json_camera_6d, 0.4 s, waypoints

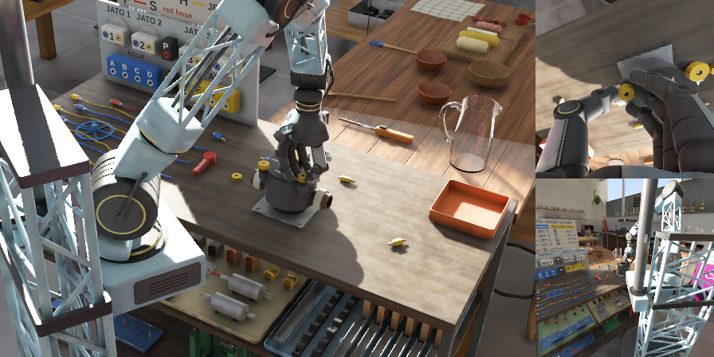R 89 -14 1880, -3 83 55, -63 -45 63, 23, tips 0 -22 176, 30 15 177, 0 25 179, -30 13 177. Base. Camera 2010, 4 -83 -56
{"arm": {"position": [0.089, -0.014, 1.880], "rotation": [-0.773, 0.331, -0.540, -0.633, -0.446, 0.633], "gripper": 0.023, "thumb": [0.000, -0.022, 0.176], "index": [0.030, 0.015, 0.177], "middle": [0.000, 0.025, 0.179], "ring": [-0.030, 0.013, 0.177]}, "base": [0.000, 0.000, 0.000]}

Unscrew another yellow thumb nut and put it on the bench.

{"arm": {"position": [0.091, -0.014, 1.882], "rotation": [-0.057, 0.552, -0.832, -0.998, -0.060, 0.028], "gripper": 0.008, "thumb": [0.000, -0.015, 0.174], "index": [0.030, 0.015, 0.177], "middle": [0.000, 0.016, 0.176], "ring": [-0.030, 0.014, 0.177]}, "base": [0.000, 0.000, 0.000]}
